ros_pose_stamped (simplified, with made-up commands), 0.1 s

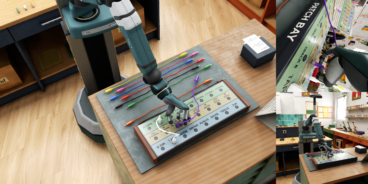R 754 164 90, 74 -37 -56, 46 89 1, 1, tips 18 35 106, 26 57 109, 6 45 63. Base. Camera 1245 -135 1147, -56 16 -81, 38 92 -7
pose: {position: {x: 0.7536, y: 0.1637, z: 0.0904}, orientation: {x: 0.208, y: 0.858, z: -0.107, w: 0.458}}
gripper: {position: 0.0014}
thumb: {thumb_x: 0.0176, thumb_y: 0.0348, thumb_z: 0.1061}
index: {index_x: 0.0263, index_y: 0.0572, index_z: 0.1091}
middle: {middle_x: 0.0065, middle_y: 0.0452, middle_z: 0.0628}
base: {forward: 0.0000, left: 0.0000, turn_left: 0.000}

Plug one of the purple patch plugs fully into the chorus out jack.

pose: {position: {x: 0.7455, y: 0.1652, z: 0.0855}, orientation: {x: 0.218, y: 0.870, z: -0.108, w: 0.429}}
gripper: {position: 0.0000}
thumb: {thumb_x: 0.0190, thumb_y: 0.0441, thumb_z: 0.1012}
index: {index_x: 0.0213, index_y: 0.0459, index_z: 0.1007}
middle: {middle_x: 0.0065, middle_y: 0.0453, middle_z: 0.0628}
